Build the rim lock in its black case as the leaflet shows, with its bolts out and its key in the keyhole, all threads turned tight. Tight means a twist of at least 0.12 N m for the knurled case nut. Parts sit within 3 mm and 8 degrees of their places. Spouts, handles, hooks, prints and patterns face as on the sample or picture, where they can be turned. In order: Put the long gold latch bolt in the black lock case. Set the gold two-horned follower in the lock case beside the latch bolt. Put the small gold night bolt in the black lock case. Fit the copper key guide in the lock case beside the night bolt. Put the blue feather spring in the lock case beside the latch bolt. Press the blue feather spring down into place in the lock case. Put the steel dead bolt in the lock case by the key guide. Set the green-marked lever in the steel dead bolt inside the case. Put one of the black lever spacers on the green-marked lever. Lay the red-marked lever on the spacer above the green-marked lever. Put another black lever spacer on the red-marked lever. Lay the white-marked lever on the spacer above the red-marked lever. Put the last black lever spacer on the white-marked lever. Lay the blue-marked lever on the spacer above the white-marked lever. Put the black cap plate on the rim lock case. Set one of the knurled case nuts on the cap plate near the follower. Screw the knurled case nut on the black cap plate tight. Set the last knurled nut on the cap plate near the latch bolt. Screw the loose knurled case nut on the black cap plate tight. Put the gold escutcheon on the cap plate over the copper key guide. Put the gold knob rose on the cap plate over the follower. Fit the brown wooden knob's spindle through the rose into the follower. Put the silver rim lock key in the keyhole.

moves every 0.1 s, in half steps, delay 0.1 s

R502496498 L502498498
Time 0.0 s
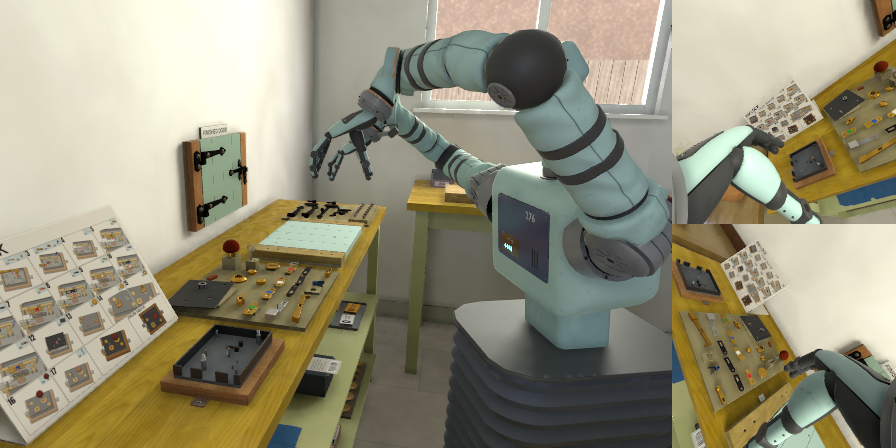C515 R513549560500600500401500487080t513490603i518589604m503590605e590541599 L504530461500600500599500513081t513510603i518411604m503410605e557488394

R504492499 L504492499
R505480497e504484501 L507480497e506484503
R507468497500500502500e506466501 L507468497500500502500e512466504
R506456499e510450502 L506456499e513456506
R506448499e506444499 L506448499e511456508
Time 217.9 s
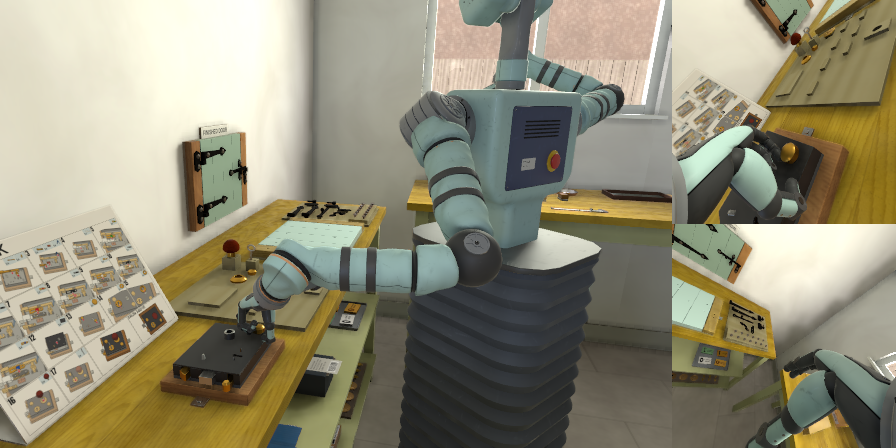C515 R628512652500600499441500581080t513490603i518589604m503590605e701496600 L466606444498600503578504438016t514481590i514441592m505464562e556557423

L498498522
L504498525e505510509
L512498522i501502499
L520496515i501503498
L523496506
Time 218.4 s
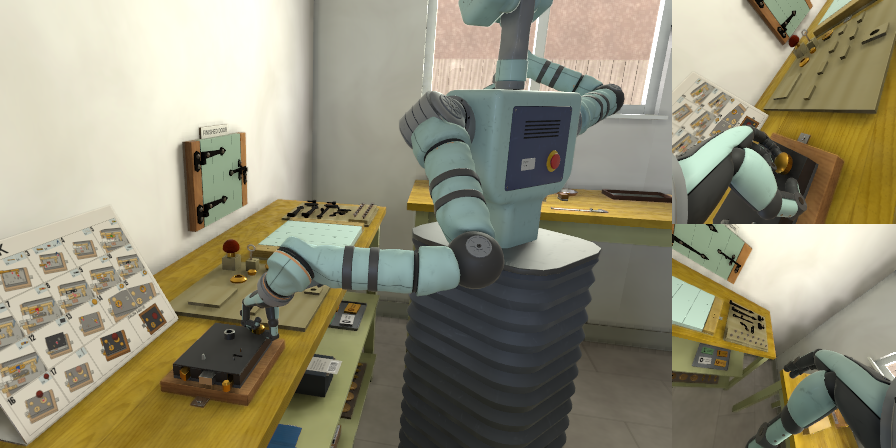C515 R628512652500600500441500581080t513490603i518589604m503590605e701496600 L467607448498600502578503438017t514481590i514439592m505464562e558558424

L520498499i501504498
L499498508i500504499
L474498520i500504499
L463498526
L465498525i500499501
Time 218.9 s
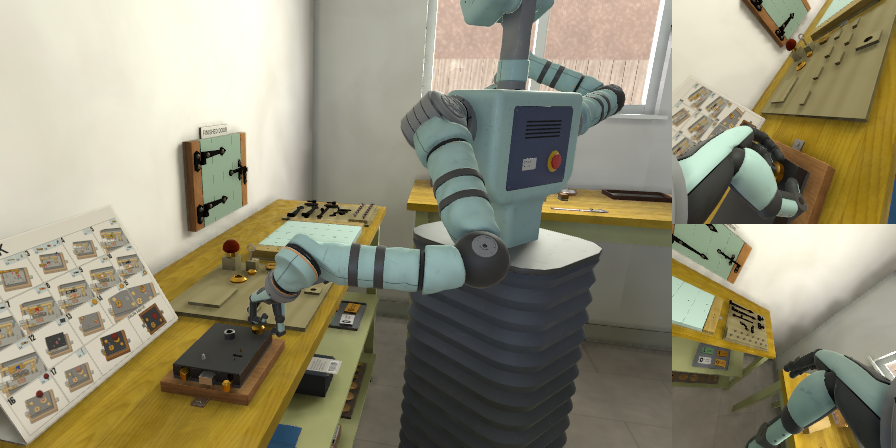C515 R629512652500600499441500581080t513490603i518589604m503590605e701496600 L469606451497600502578504438015t514481590i514442591m505464562e558559425

L480498509
L497498491
L499498480
L494498475t497499500
L484498477t496498500e490500500
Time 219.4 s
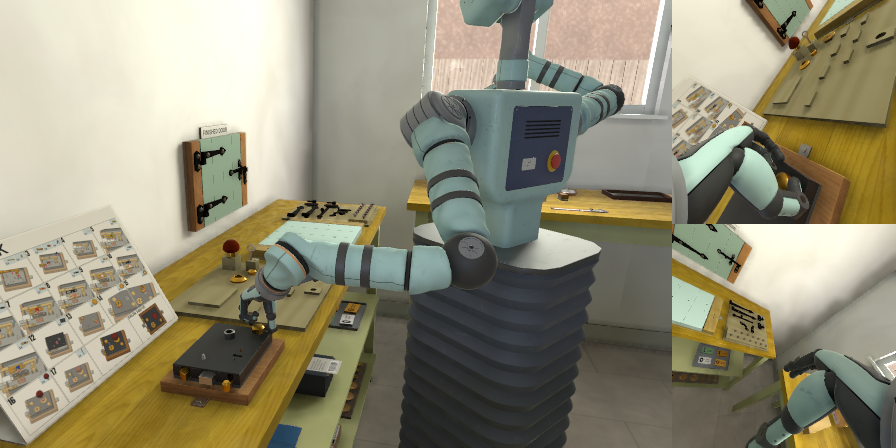C515 R628512653500600499441500581080t513490603i518589604m503590605e701496600 L465606452497600502578504438017t517481591i514441592m505464562e554559424

L476500486t495498499
L472500495t496497498
L475498502
L499498494t500498499
L525498482
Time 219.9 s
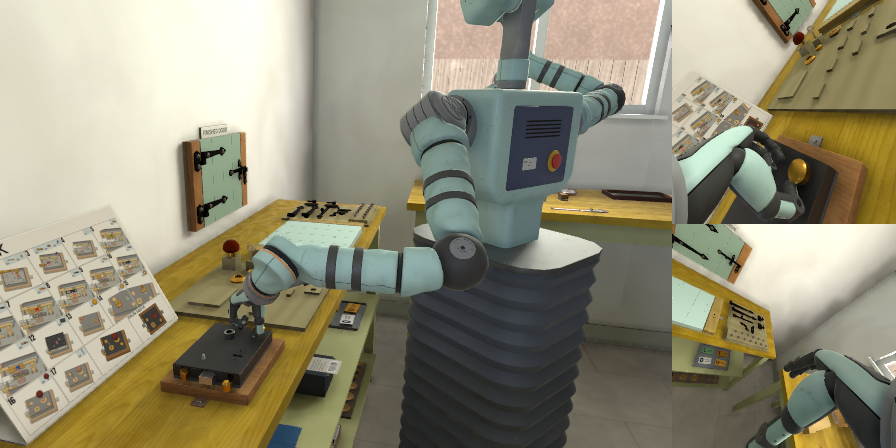C515 R628512652500600500441500581080t513490603i518589604m503590605e701496600 L461606449497600503578504438016t512481590i514441592m505464562e550559424

L537498474t502500500
L535498473t502501501
L516498490
L498500512
L496500524
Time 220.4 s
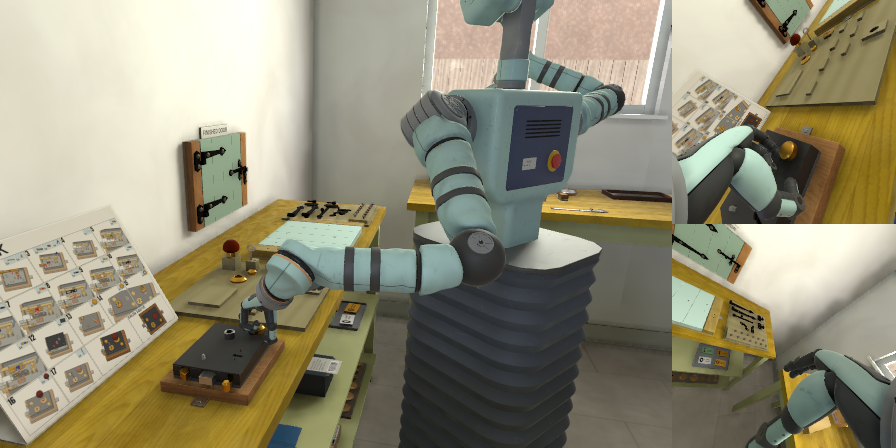C515 R628512652500600500441500581080t513490603i518589604m503590605e701496600 L467606444497600503578504438016t514480590i514440592m505464562e557557423

L504498527i500501499
L514498523
L520498515i500502499
L523498506
L520498499i500504499
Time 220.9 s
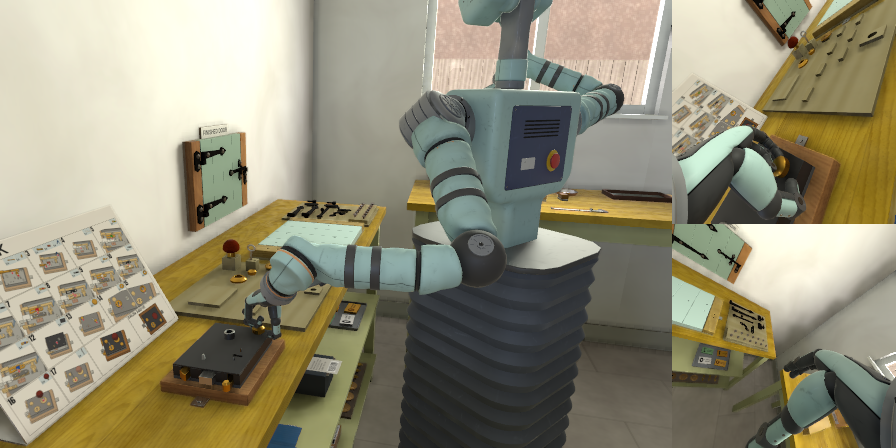C515 R628512652500600499441500581080t513490603i518589604m503590605e701496600 L469606449497600502578504438017t514481591i514438592m505464562e558558424

L499498508e499508506
L477498516
L477498514i500502500
Li500500501
Li500499501
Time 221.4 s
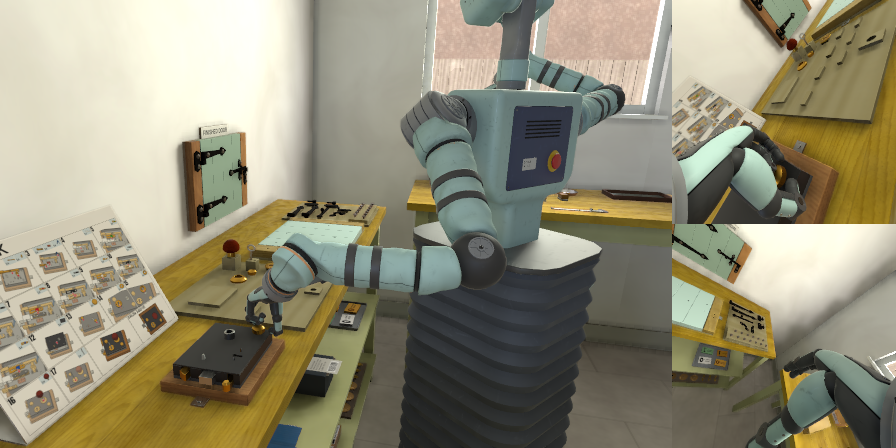C515 R628512652500600500441500581080t513490603i518589604m503590605e701496600 L468606451498600502578504438015t514481591i514442591m505464562e558559425

hold
L497498504i500499500
L484498513
L472496520
L483496505
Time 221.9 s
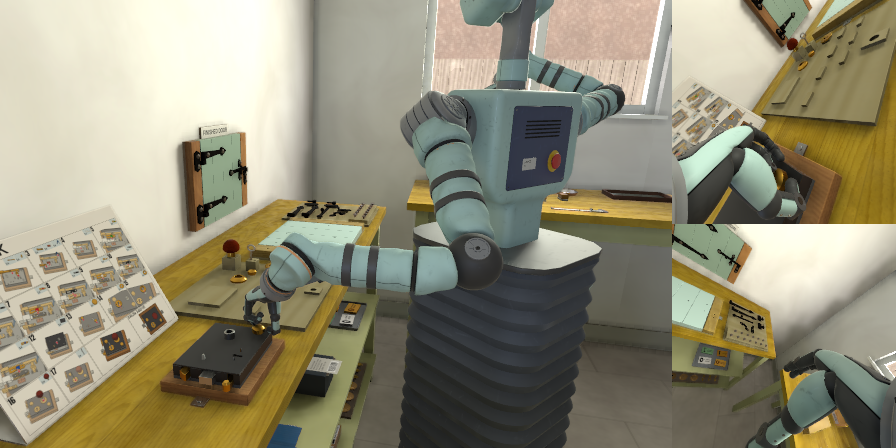C515 R628512652500600500441500581080t513490603i518589604m503590605e701496600 L467606453497600503578504438016t514480591i514441592m505464562e556560425

L498498489
L499500480t498499499
L492498474t497499499
L484498477
L476498486t496498499
